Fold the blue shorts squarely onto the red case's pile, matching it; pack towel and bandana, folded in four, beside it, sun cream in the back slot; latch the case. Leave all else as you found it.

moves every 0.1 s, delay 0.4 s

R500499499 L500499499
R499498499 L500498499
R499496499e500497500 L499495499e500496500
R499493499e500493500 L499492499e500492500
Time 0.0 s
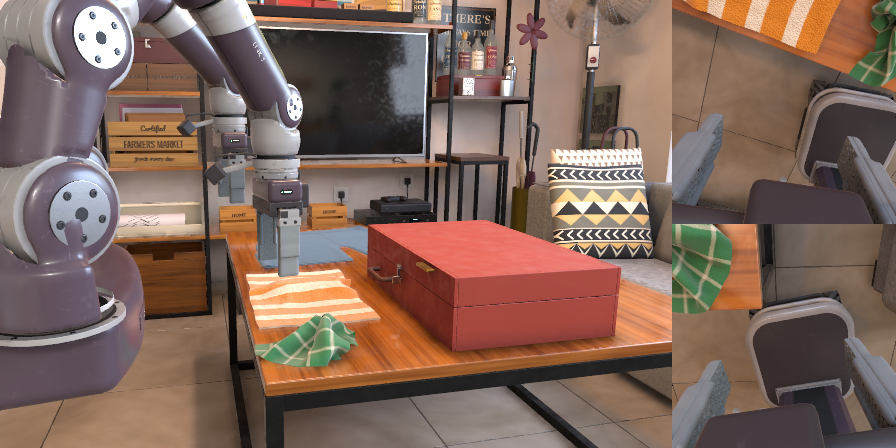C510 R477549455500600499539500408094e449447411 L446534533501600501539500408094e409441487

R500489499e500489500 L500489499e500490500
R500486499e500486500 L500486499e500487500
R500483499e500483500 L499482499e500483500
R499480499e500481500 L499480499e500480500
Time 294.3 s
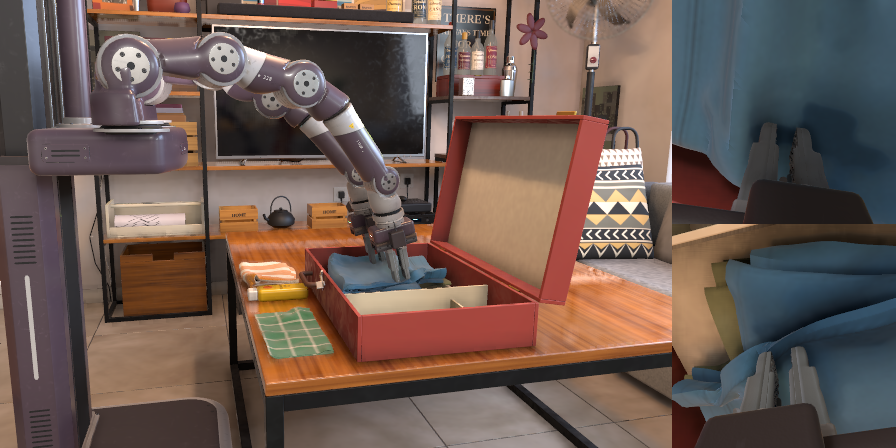C510 R536583561522597509405524480014e479477537 L527583604524597501405523479013e460482601

R480474484498500504500 L506485494500500496500
R479474483498500505507 L507484494500500495500
R480474484497500505500 L507485494500500495500
R480474484497500505506 L507486494500500495500
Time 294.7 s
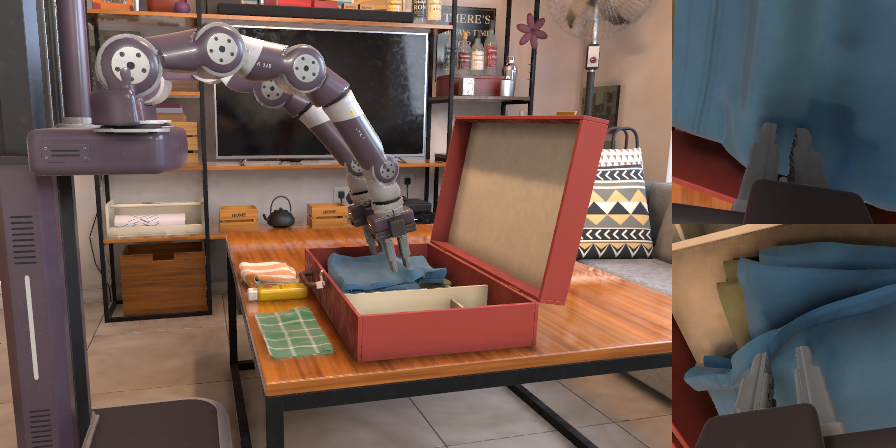C510 R535576560521597509405523480021e479469537 L527577604526597501406525479013e460476601

R480474484498500505500 L507485495499500495500
R480476485498500505500 L506486495499500496500
R487484490 L503491497500500498500
hold
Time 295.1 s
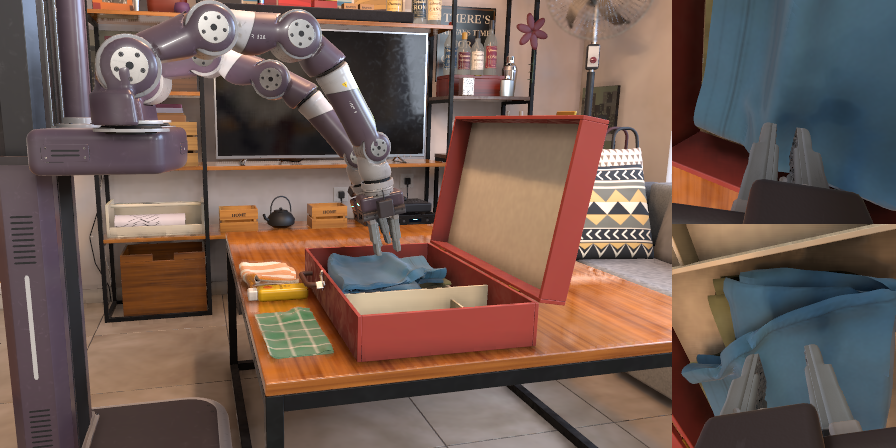C510 R526565553516599506404517479034e477454534 L531571601532595501407532479013e459471600

R499500500499500501500
hold
R499499500
hold
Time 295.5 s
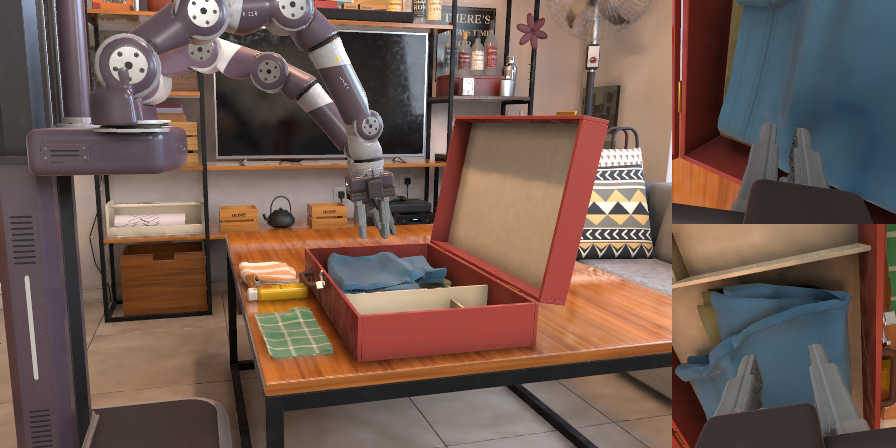C510 R519556547511599504403512479040e474443531 L533566599537593500409536479013e459467599

R499498500 L499498499
Re500502499 Le498503499
Re499503499 Le498504500
Re497504498 Le498503500
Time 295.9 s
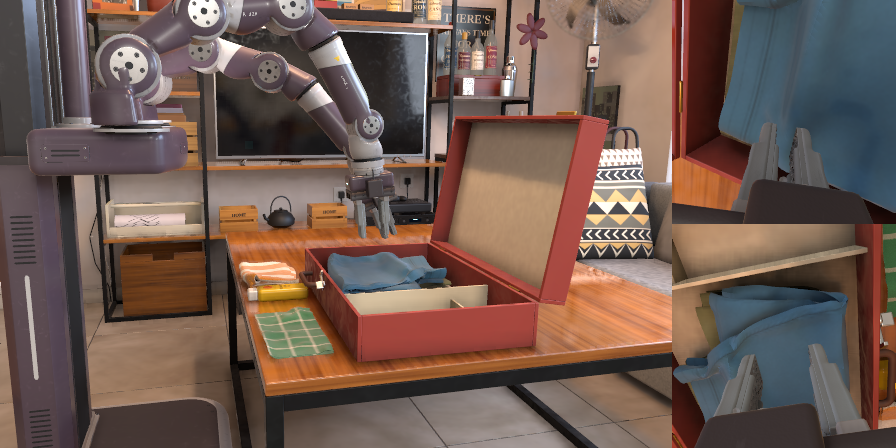C510 R519556547510599503403510479040e474443531 L533566599537593500409536479013e459467599

Re496505498 Le498503500
Re496505498 L499498500e498504500
R499498500e497504498 Le498503500
Re497504498 Le499503500
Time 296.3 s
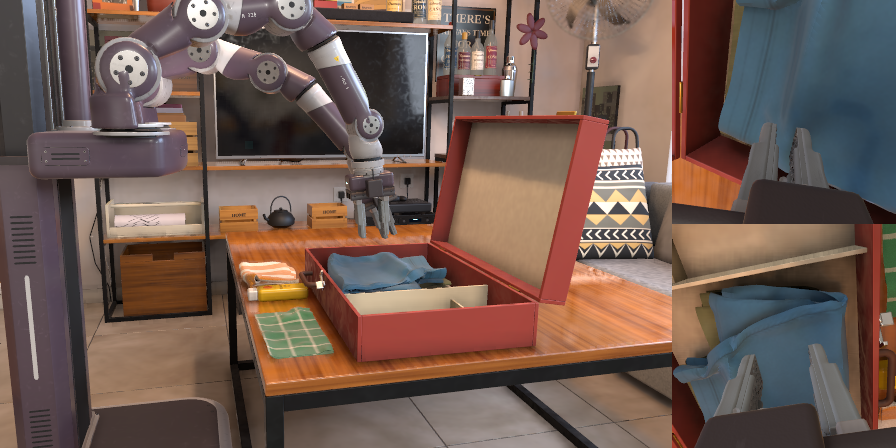C510 R519556547510599503403510479040e473443531 L533566599537593500409537479013e458468598

Re497505498 Le499504500
Re497505498 Le499504500
Re498505498 Le499504500
Re498505499 Le499504500
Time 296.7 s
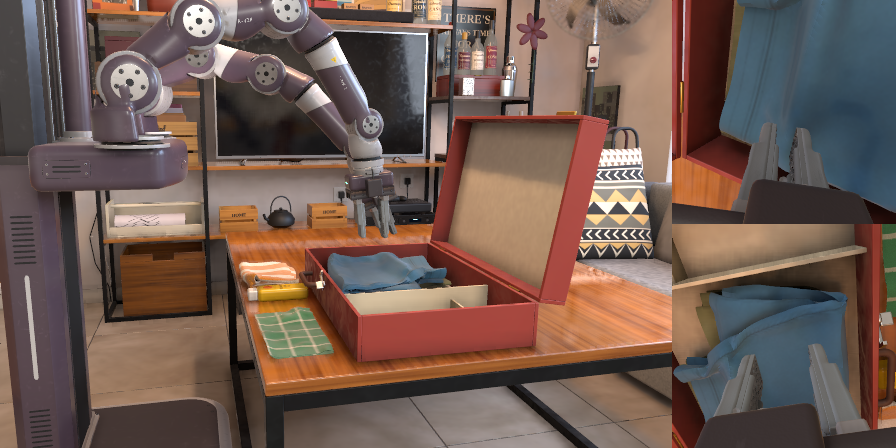C510 R519555547510599503403511479040e471445530 L533566599537593500409536479013e457469598

Re498505499 Le499504500
Re498504499 Le499504500
Re499504499 Le499504500
Re499504499 Le499504500
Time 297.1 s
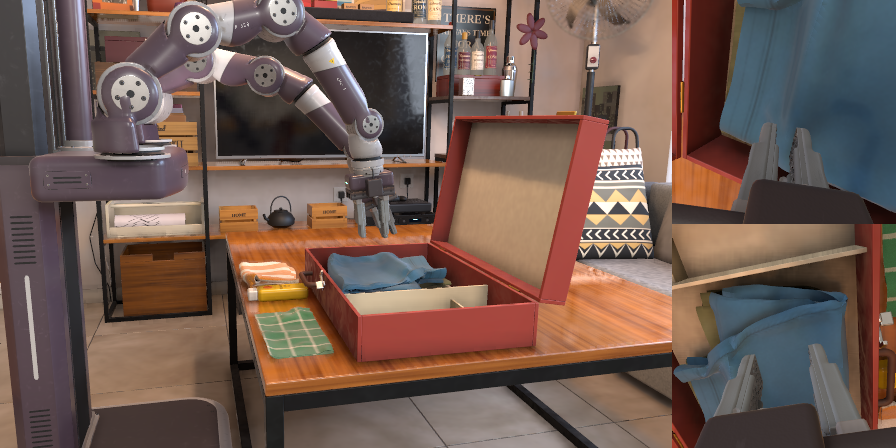C510 R519555547510599503403511479040e470446530 L533565599537593500409537479013e457470598

Re499504499 Le499504500
Re499504499 Le500503500
Re499504499 Le500503500
Re499504499 L499500500e500504500
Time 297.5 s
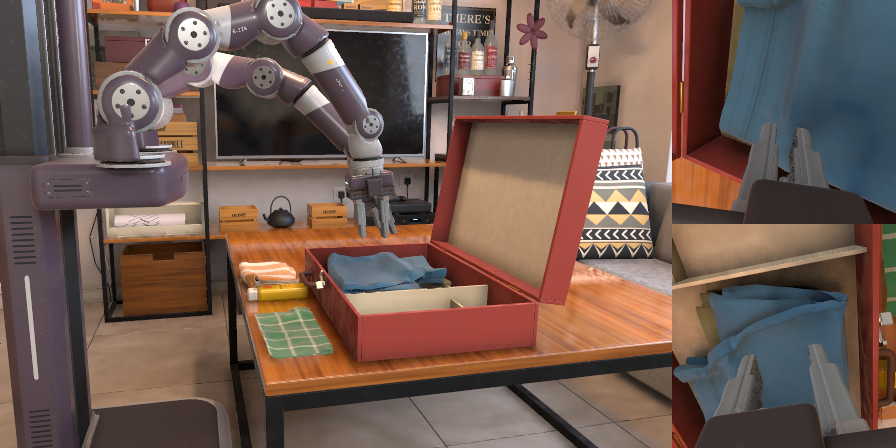C510 R519555547510599503403510479040e468447529 L533565599537593500409536479013e456471598

Re499504499 Le499504500
Re499504499 Le499503500
Re499504499 Le499503500
Re499504499 Le499503500
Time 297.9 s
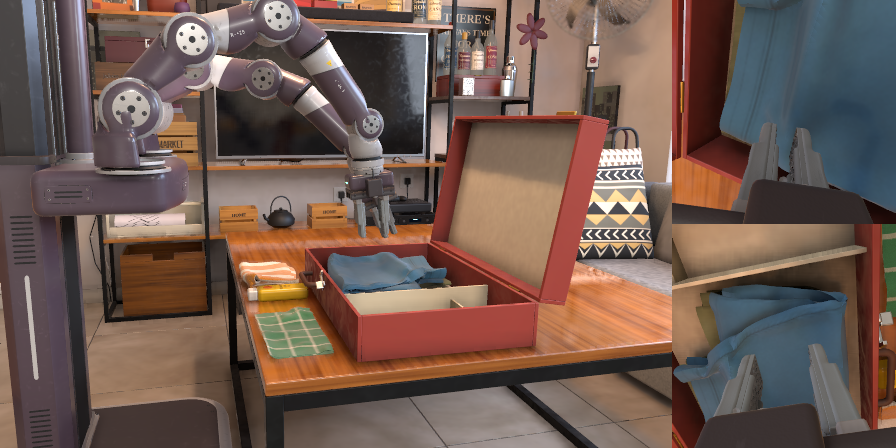C510 R519555547510599503403510479040e467448529 L533566599537593500409536479013e455471598

Re499504499 Le500503500
R500500500e499504499 Le500503500
Re500504499 Le499504500
Re499503499 Le499504500
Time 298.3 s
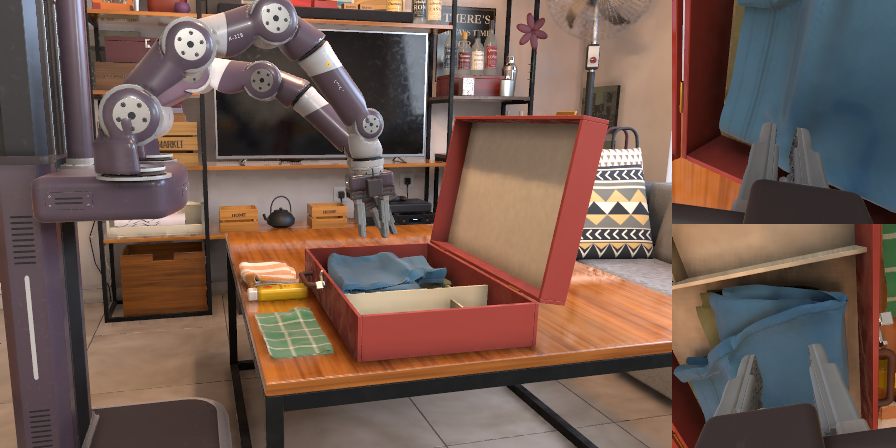C510 R519555547510599503403510479040e466450529 L533566599537593500409536479013e455472598

Re499503499 L499500500e500503500
Re499503499 Le500503500
Re499503499 Le500503500
Re499503499 Le499503500
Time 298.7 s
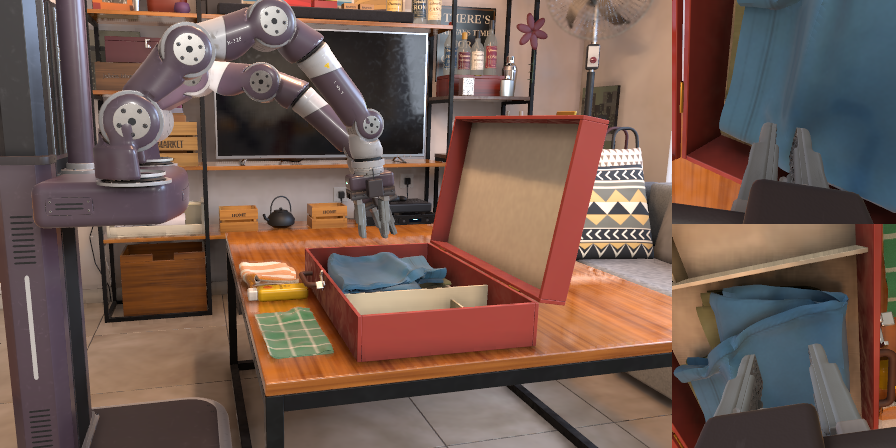C510 R519556547510599503403511479040e465451528 L533566599537593500409536479013e454473598

hold
hold
L502500500500500499496
L511504498500500496500
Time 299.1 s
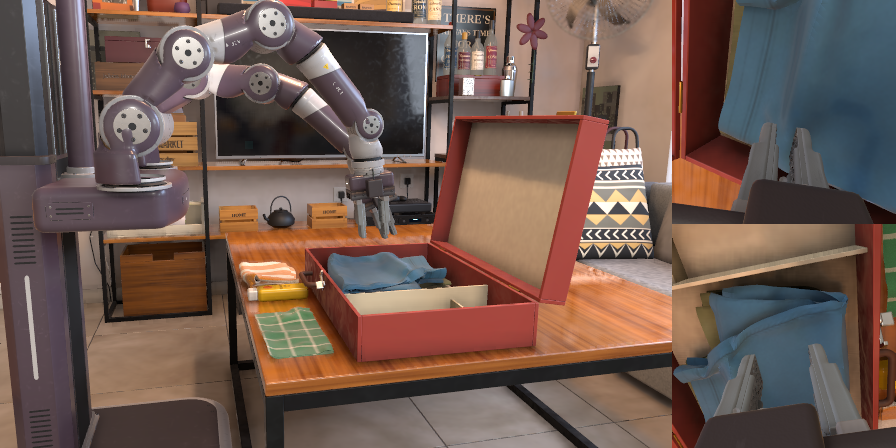C510 R519556547510599503403510479040e465452528 L533566599537593500409536479013e454474598

L520507496500500493500
L524509495500500492500
L526508495500500491491
L526508495499500490500
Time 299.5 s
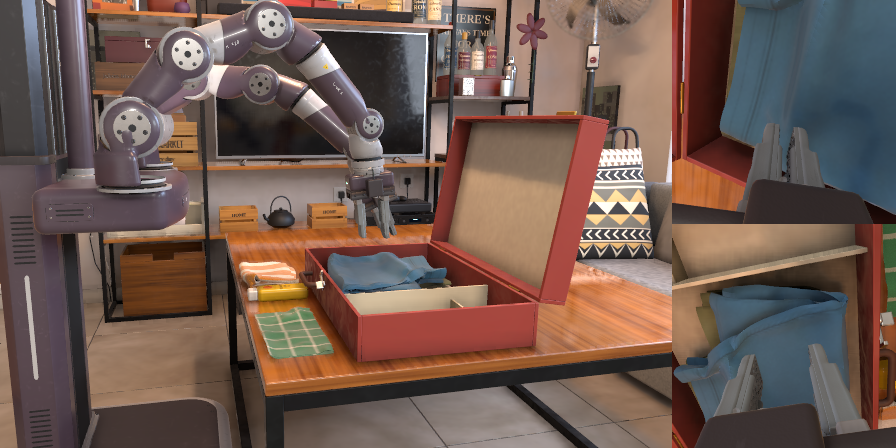C510 R519556547510599503403510479040e464452528 L534566599538592500410538479009e454475598

L525508495499500491500
L518511496500500493500
L510514498500500495500
L507515499500500495500
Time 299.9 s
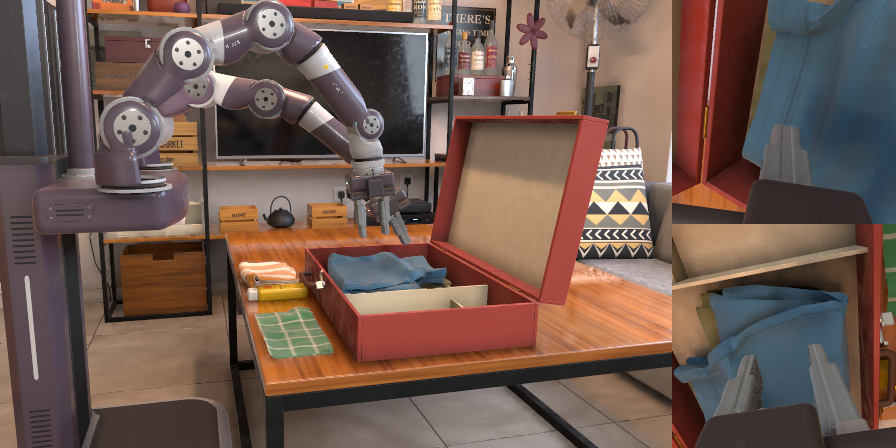C510 R519556547510599503403510479040e464452528 L545570597549587500415548479000e457483597

L507515499500500496500
L507515499500500496500
L506514499500500496500
L503508499
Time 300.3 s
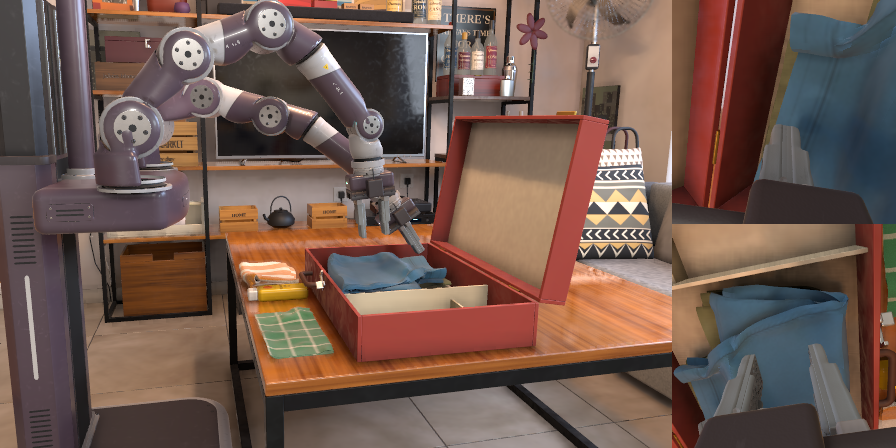C510 R519556547510599503403510479040e464452528 L553576596556583499419555478000e459493597

hold
L499499500
hold
hold
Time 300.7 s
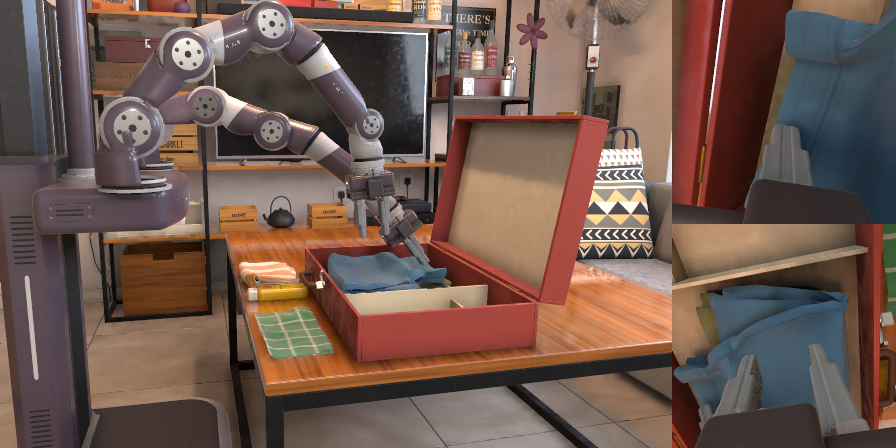C510 R519556547510599503403510479040e464452528 L556583595560580499422559478000e460501597

L500502500
L500505500
L500506500
L500505501
L499504501
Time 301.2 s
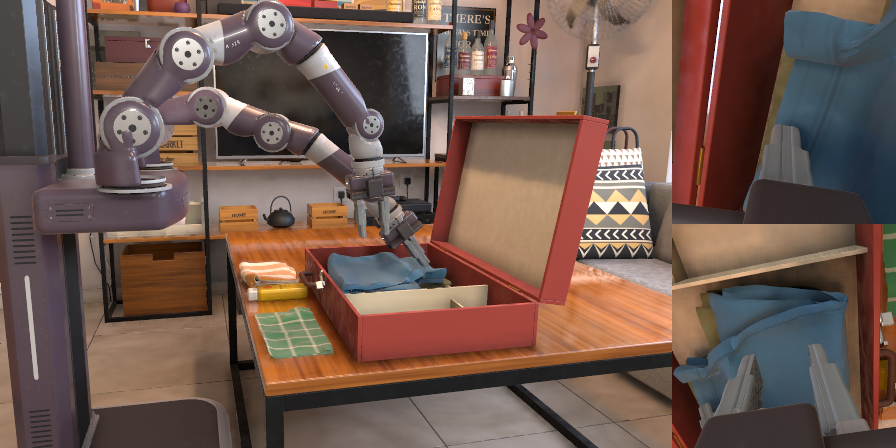C510 R519556547510599503403510479040e464452528 L556583595561580499422559478000e460502597

L499501500
hold
hold
L499502500
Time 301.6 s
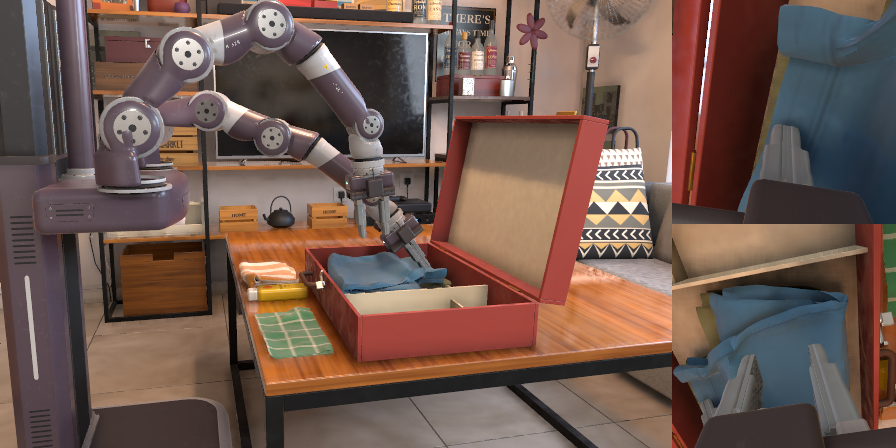C510 R519556547510599503403510479040e464452528 L556585595561580499422559478000e461506597

L500503500
L501502501
L503502501
L504502501
L504502502500500499500
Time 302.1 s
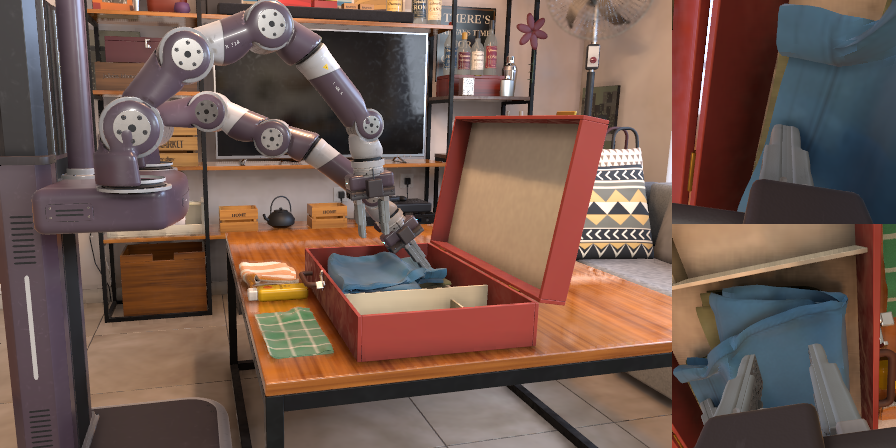C510 R519556547510599503403510479040e465452528 L556585595561579499422559478000e461506597

L504502502
L504502501
L504502501
L504502501500500499500
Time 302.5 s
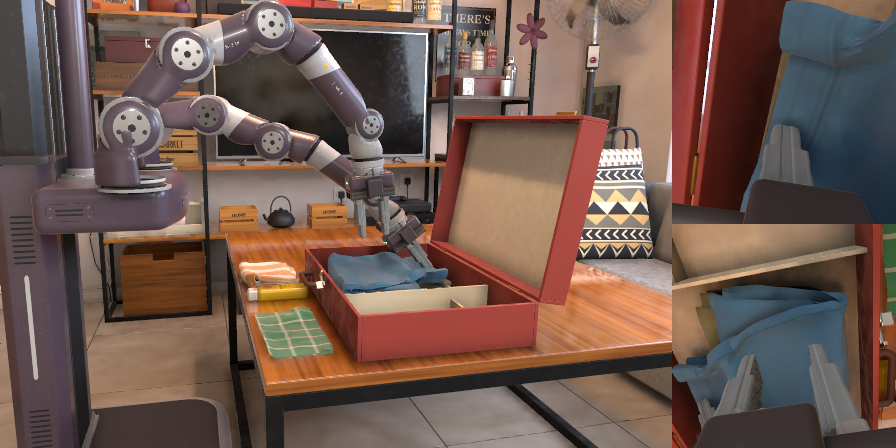C510 R519556547510599503403510479040e465452528 L558585595561580499422559478000e461508597

hold
hold
hold
L498497500500500501500
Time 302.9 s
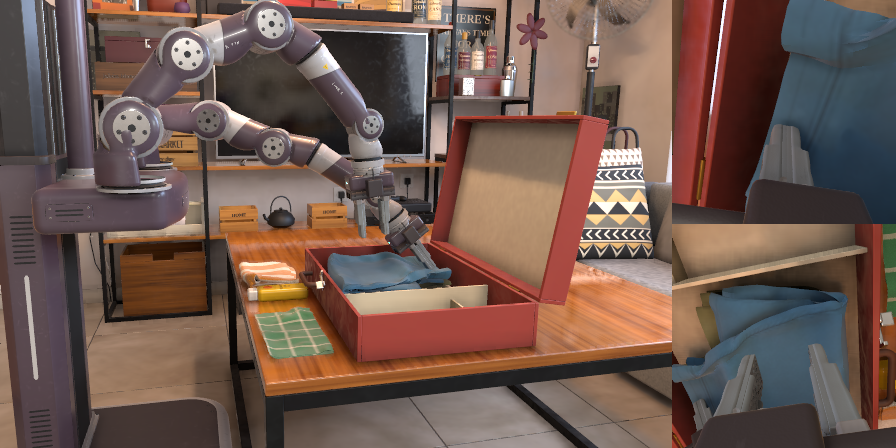C510 R519556547510599503403510479040e465452528 L560586596561579499423560478000e461512597

L496492500
L495488500500500501500
L495485500500500502500
L495486500
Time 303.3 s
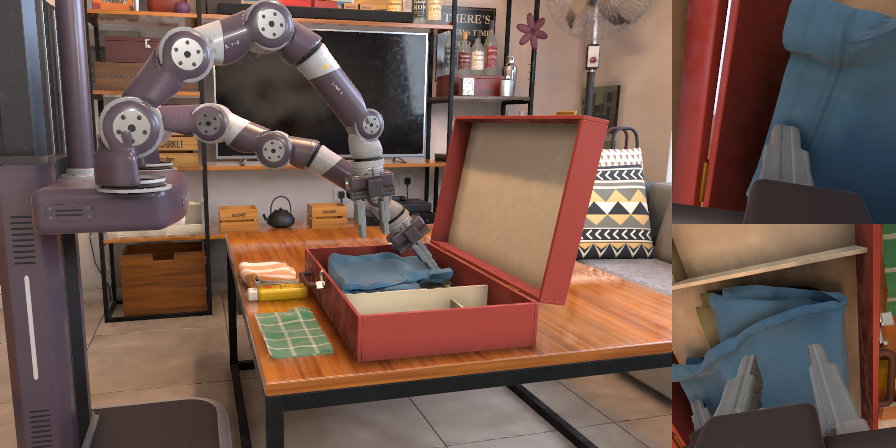C510 R519556547510599503403510479040e465452528 L561585596562578500423560478000e461513597

L493486501500500502510
L488481508501500504509
L482476515501500506515
L478473518501500507500
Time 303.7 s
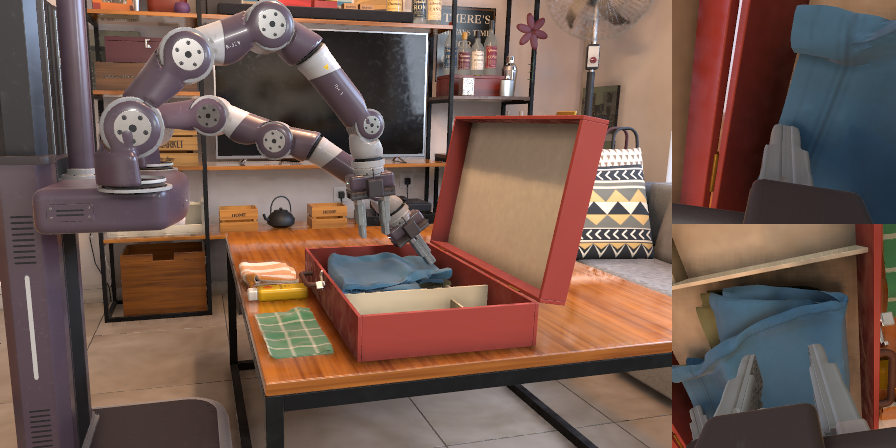C510 R519556547510599503403510479040e464452528 L560581596560580500422559478000e461506597

L478473520501499508513
L479473520502499508500
L478474520502500508507
L478474519501500508500
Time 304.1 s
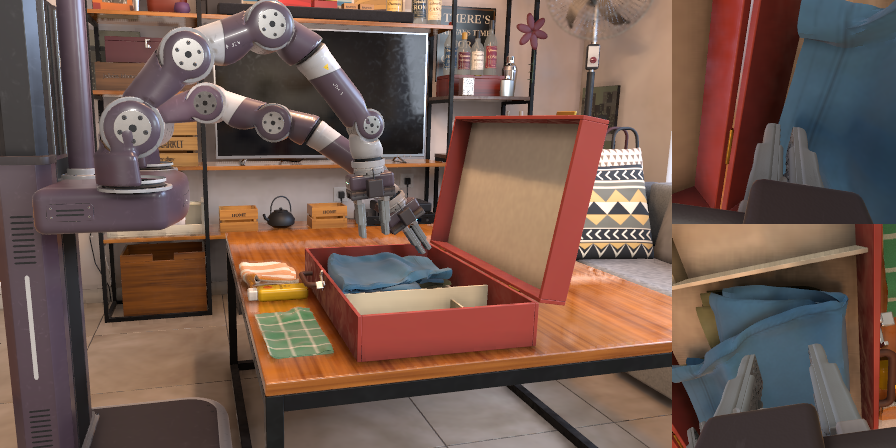C510 R519556547510599503403510479040e464452528 L555574600556583500419555479009e460494599

L478473519501499508510
L478474520501499508500
L477476521501500508510
L477476522500500508500
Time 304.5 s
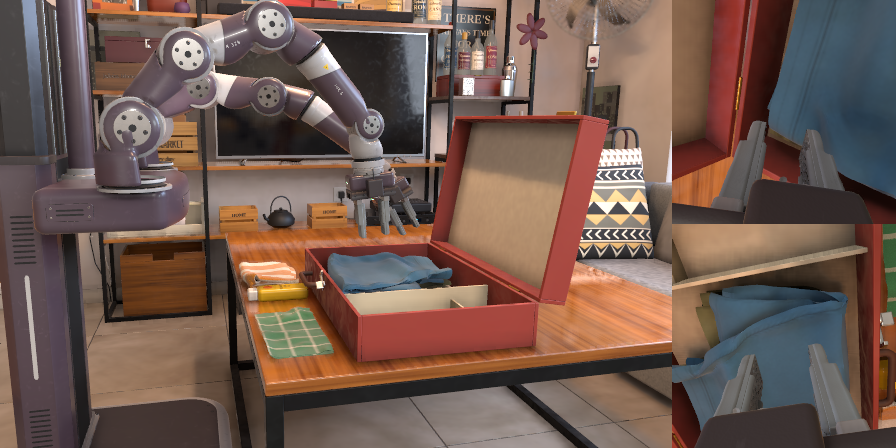C510 R519556547510599503403510479040e465452528 L546562608547588503414547479029e457480603

L477476521500499507510
L477476521500499507500
L477476522500500508510
L477476522500500508500
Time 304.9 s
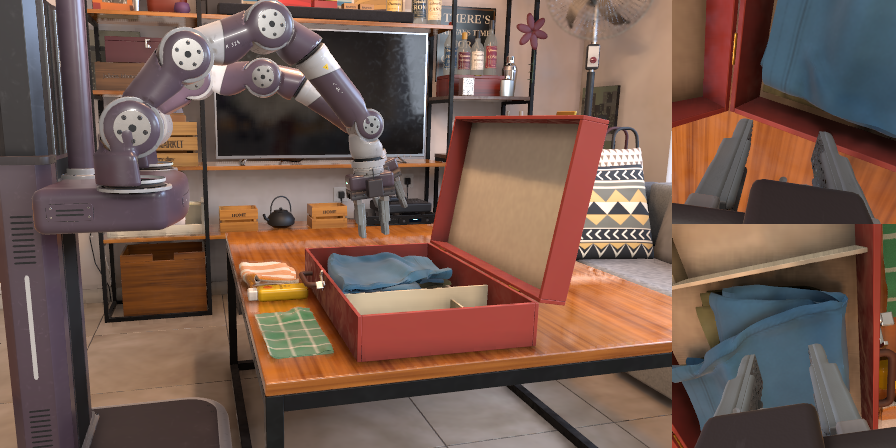C510 R519556547510599503403510479040e464452528 L536552617537593504409537480049e453469607

L478478520501500507500
L486486512501500505500
hold
L499499500
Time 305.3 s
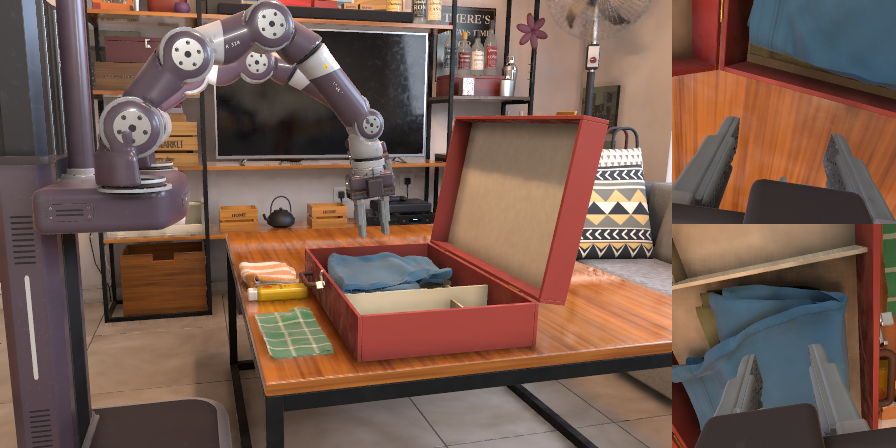C510 R519556547510599503403510479040e465452528 L527542626527596504406528479069e448460611

hold
R497499501500499500503 L497499501
R490498506500494501500 L488501506500500501500
R482497511499488501500 L479502512499500502500
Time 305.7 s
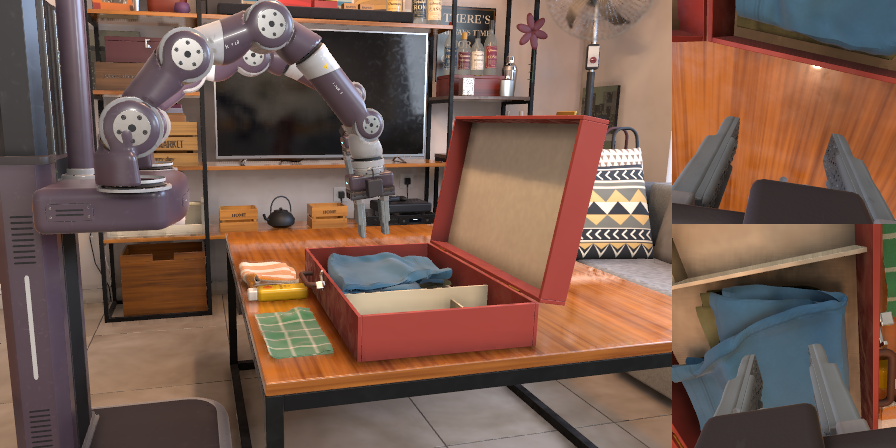C510 R519556547510599503403510479040e464452528 L521536632521598505405522479069e446457613

R478496513498485501500 L475502516499500503500
R478496515498485502500 L474503516500500503500
R479497514499485502500 L474503515500500503500
R479497514499485502504 L474502514500500503500
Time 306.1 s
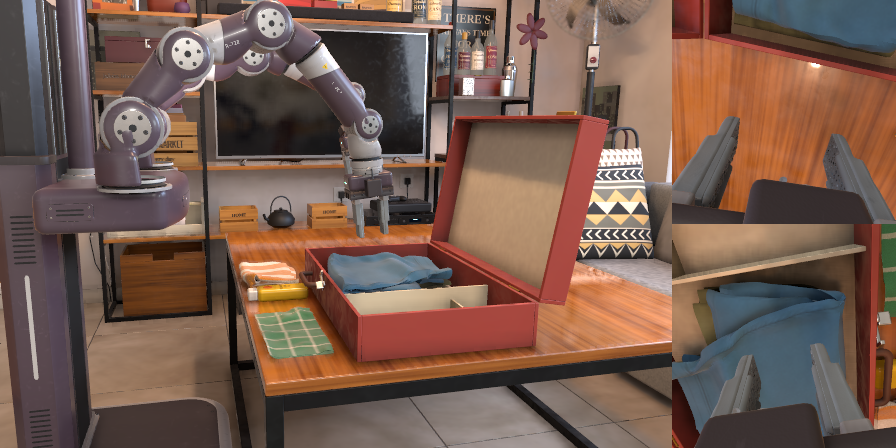C510 R517555548509600504404510475043e464452528 L519536633520598505404521479069e445456614

R479496514499485502500 L474502515500499503500
R478496514498485502500 L474503515500499503500
R478497514498485502500 L475503515500500503500
R478497513499485503503 L475503515500500503500
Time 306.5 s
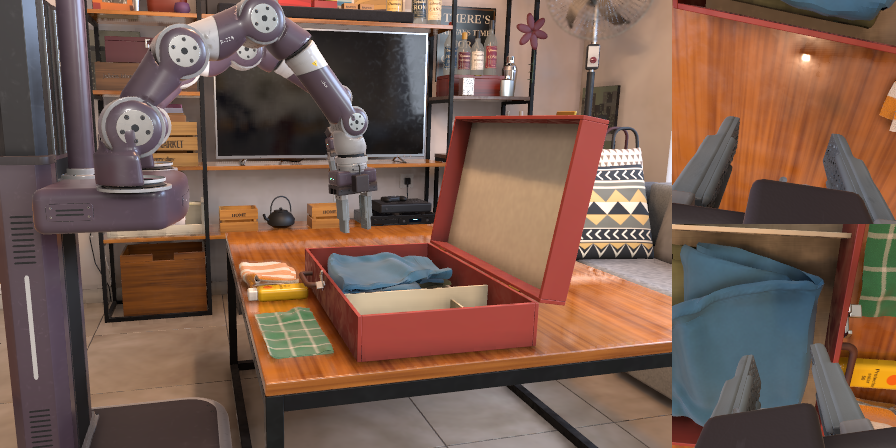C510 R508554555506600503412507453043e459449532 L508538640516599504404517479069e439452617

R479497513499485503500 L475503515500500503500
R479497514499485502500 L474502514500500503500
R479501513499485501500 L474503511500500503500
R479505513500484501503 L474504509
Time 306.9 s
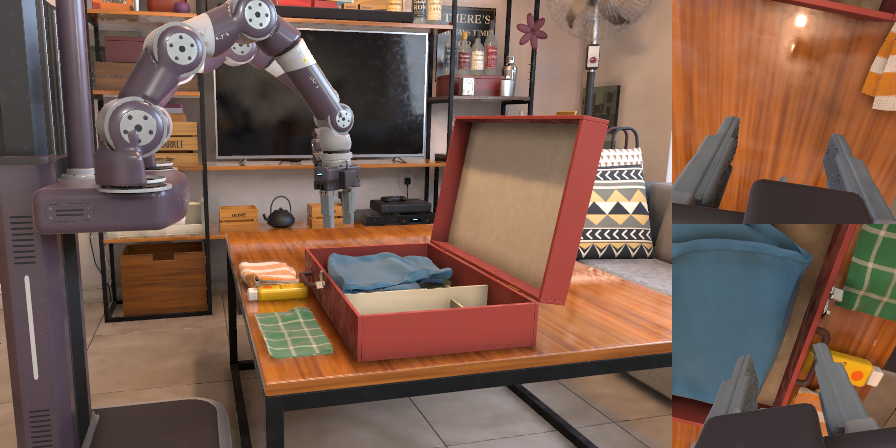C510 R499553562503600501425503434047e455447536 L497540647512599504403513479069e435449620

R479506513500484501500 L475503508499500502500
R479506512501484500500 L474503508
R479506512501484500500 L474504508499500502500
R478506513500484500503 L474504508500500502500
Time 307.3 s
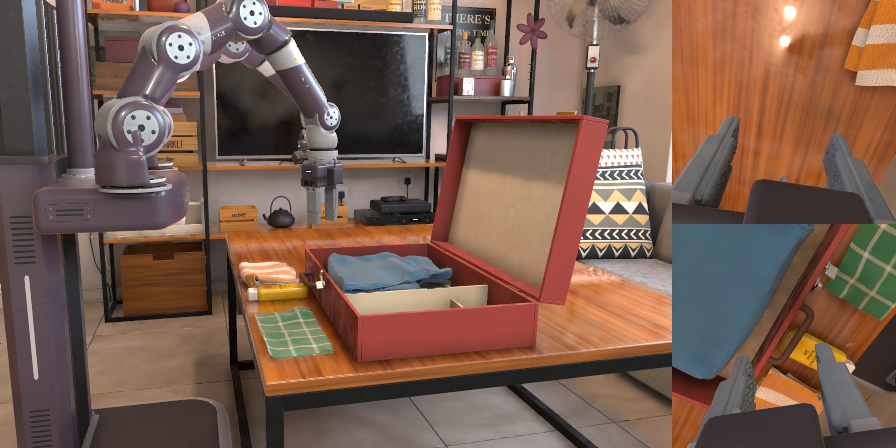C510 R490553568501600500442500418050e451445540 L486542654508600504403509479069e430447623

R478507513500484500500 L474504508500500502500
R479507513501484500500 L474503508499500502500
R479506512501484500500 L475503508499500502500
R479506512500484500503 L475504508
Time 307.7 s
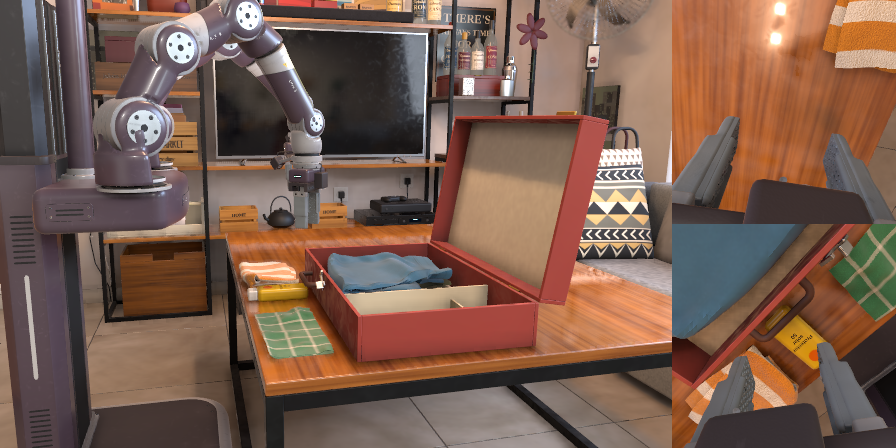C510 R481556574500600500464500407053e447446544 L475544658506600502403506479069e425445625

R479506512500484501500 L474504508500500502500
R479506512500484501500 L474504508
R479507512501484500500 L474504508499500502500
R480506512501485500500 L476503507
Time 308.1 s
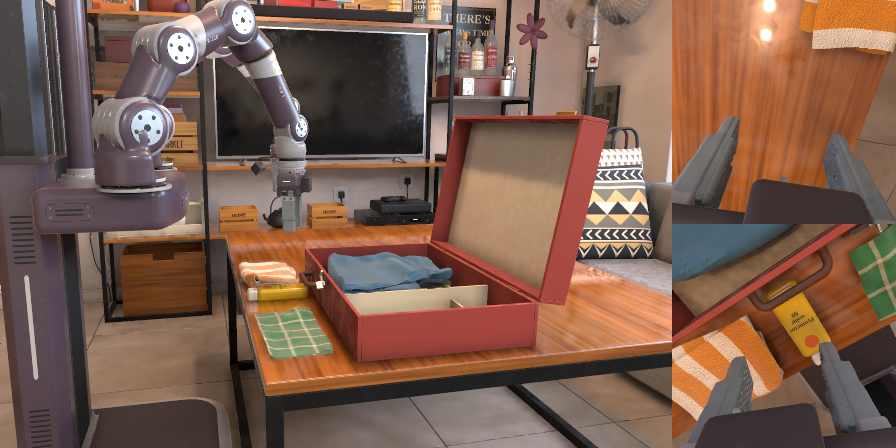C510 R472559580501600500489500401056e443447548 L464546662504600501402504479069e420444628

R488503507500491500500 L485501504
hold
hold
R500499499
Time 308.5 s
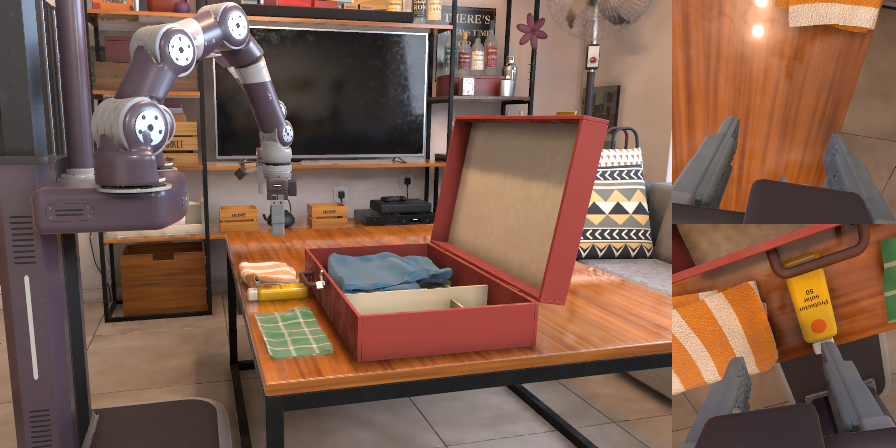C510 R463562586500600500513500401059e439449553 L453548666502600500402502479069e416444630

hold
L499499499
R500505501501500500503
R500516505503500501500
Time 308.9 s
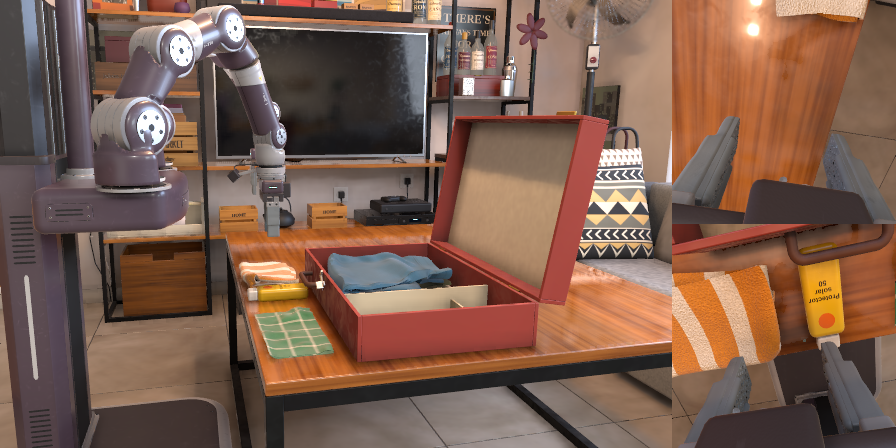C510 R460563588500600500521499402059e438449555 L449549668501600500402501479069e415443631

R501524508504500501500
R501526509504500501500
R501526509505500501503
R501526509505500500500
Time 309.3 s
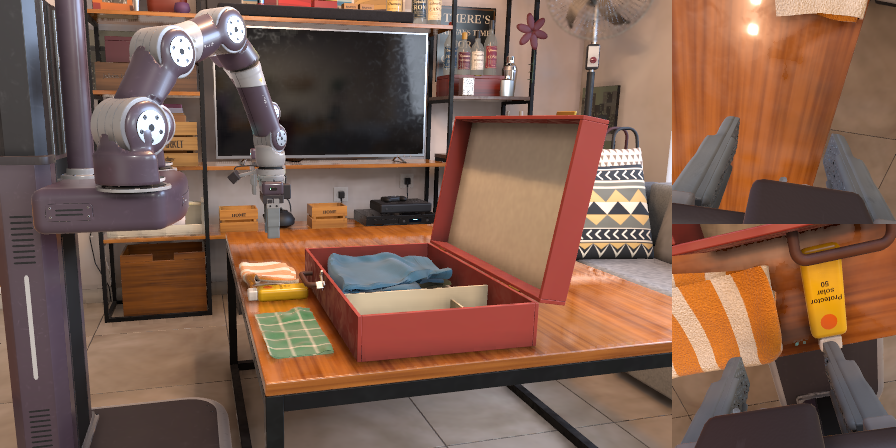C510 R460565589500600501521501402062e438450555 L449549667501600500402501479069e415443631

R502526508504500500500
R501526509505500500500
R501522507504500500500
R501516503
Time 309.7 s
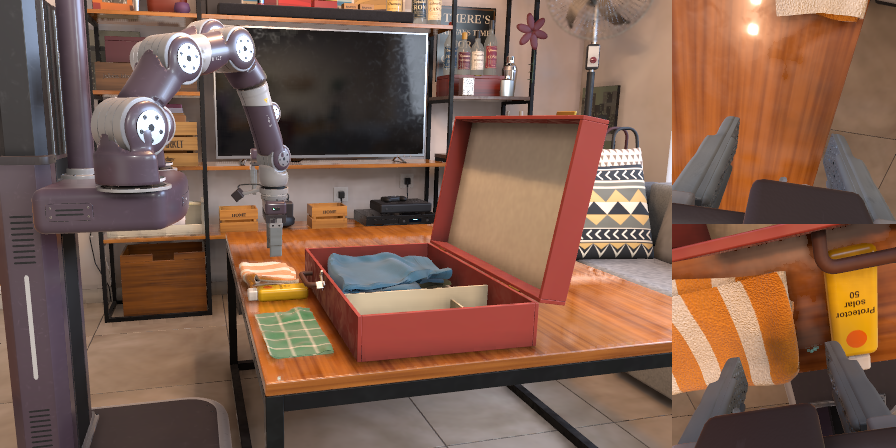C510 R461577593498600507521507403065e442459560 L449549668501600500402501479069e414443631

R500513500501500500500
R500512499
R500512500
R500512500
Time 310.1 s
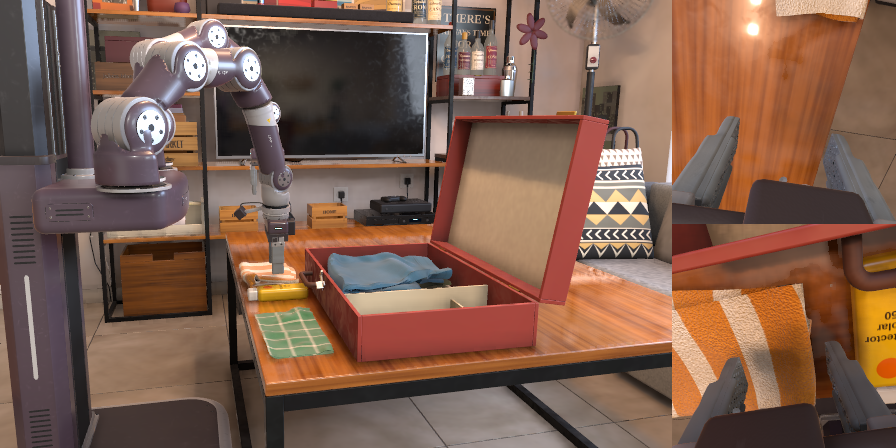C510 R462588596498599511521511403065e444468563 L449549668501600500402501479069e414443631

R500509499
hold
hold
hold
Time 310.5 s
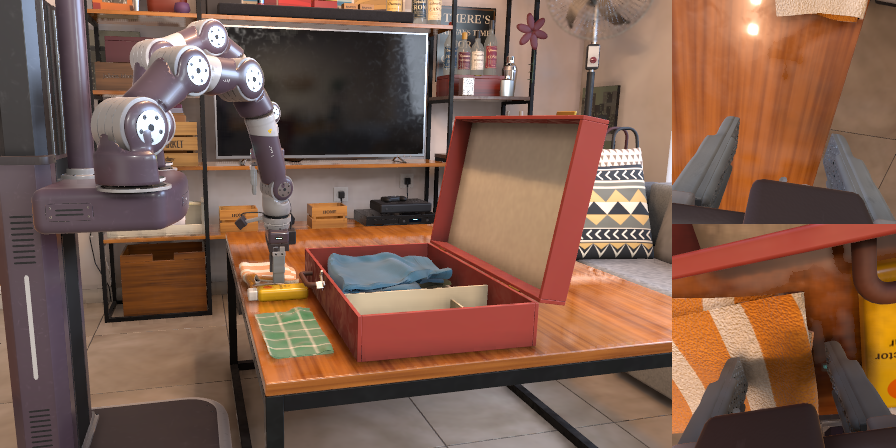C510 R462594597497599511521512403065e445474564 L449549668501600500402501479069e414443631

R500501500
R500503500
R499504499
R499504499
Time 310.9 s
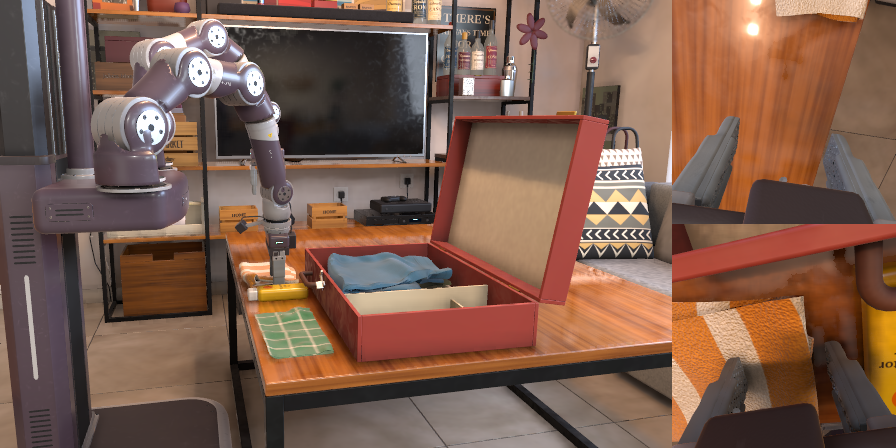C510 R462595597498599512521512403065e446476565 L449549668501600500402501479069e414443631

hold
R500501499
hold
hold
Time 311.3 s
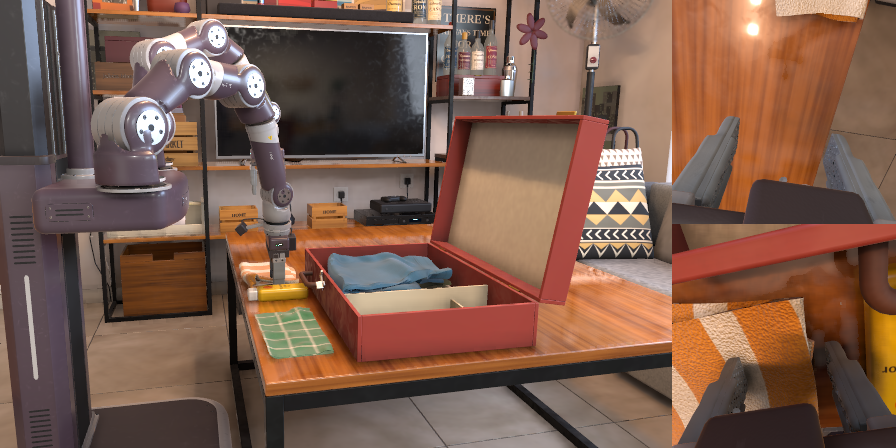C510 R462597597498599512521512403065e446477565 L449549668501600500402501479069e414443631

R499500499500500500497
R499500499500500500490
hold
R500501499500500500497
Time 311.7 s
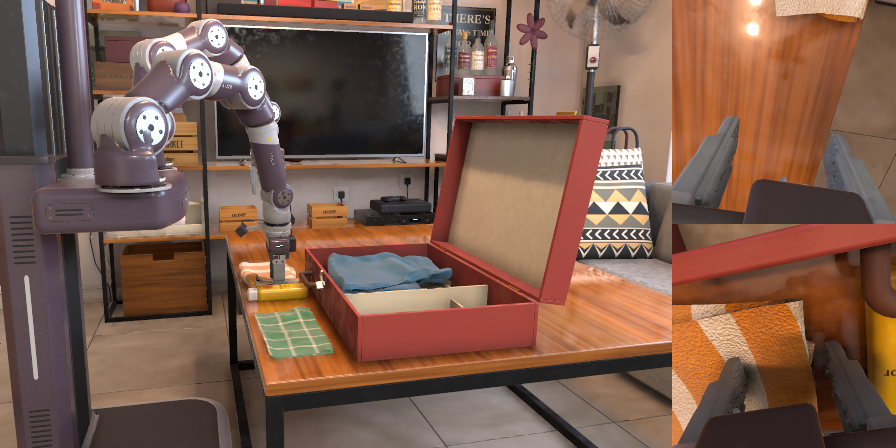C510 R462597597498599512521512403065e446478565 L449549668501600500402501479069e415443631

R500501499500500500490
hold
R499500498
R499500498499500500490
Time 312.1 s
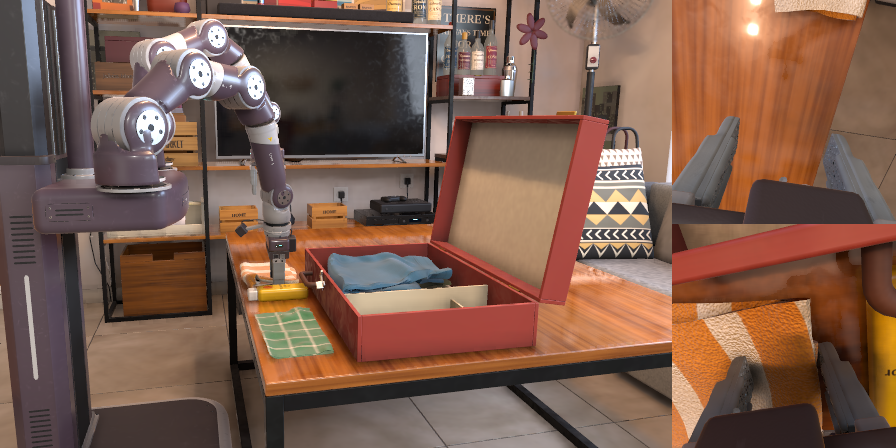C510 R462597597497599512521512403052e446478565 L449549668501600500402501479069e415443631

R499500498499500500490
R499501498500500500503
hold
hold
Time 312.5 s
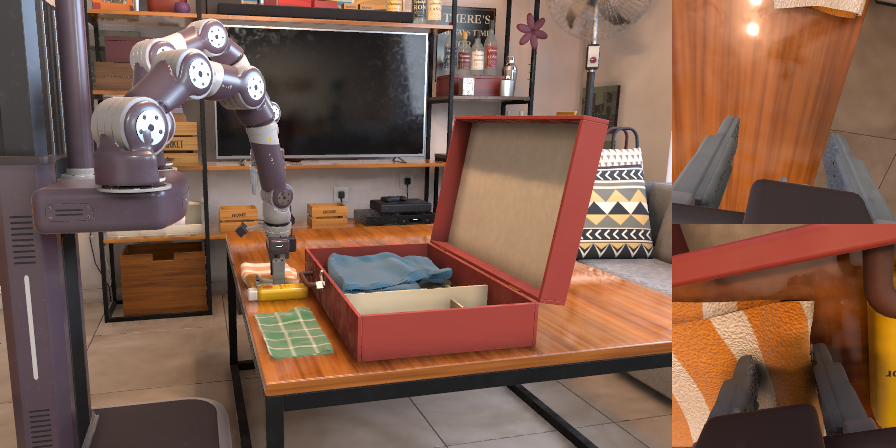C510 R462597597497599512521513403036e446478565 L449549668501600500402501479069e415443631

hold
R499500499499500500490
R499500499499500500490
R499501499500500500500
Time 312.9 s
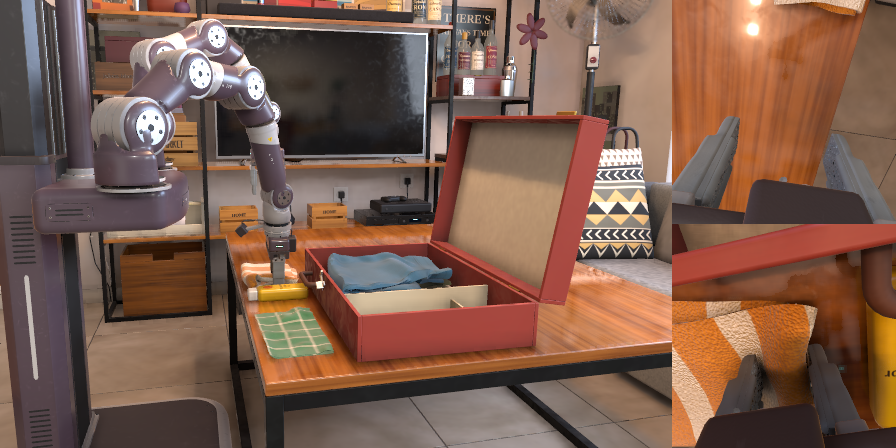C510 R462597597497599512521513403039e446478565 L449549667501600500402501479069e415443631

hold
R499501498500500500492
hold
hold
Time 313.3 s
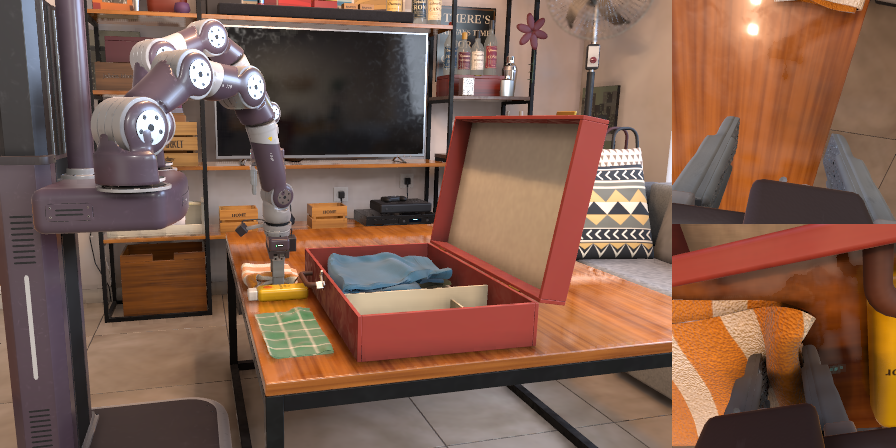C510 R462597597497599512521512403029e446478565 L449549668501600500402501479069e415443631

hold
R499501498499500500490
R499501498499500500490
hold
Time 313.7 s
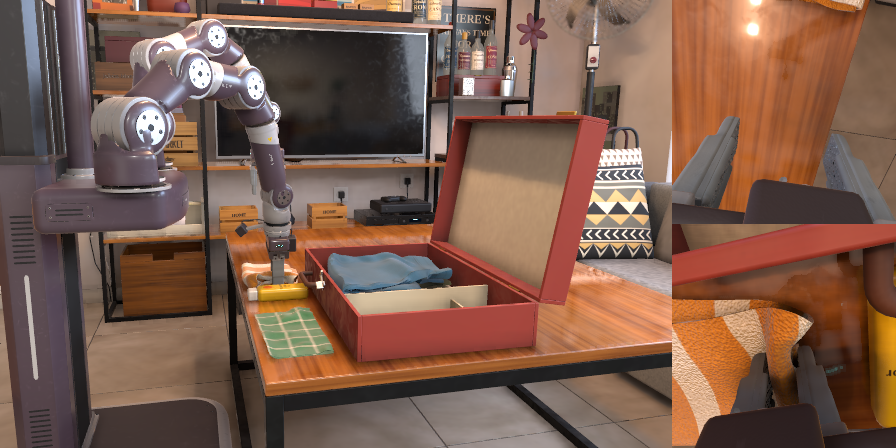C510 R462597597498599513521513403023e446478565 L449549668501600500402501479069e415443631

hold
R499501499500500500492
hold
hold
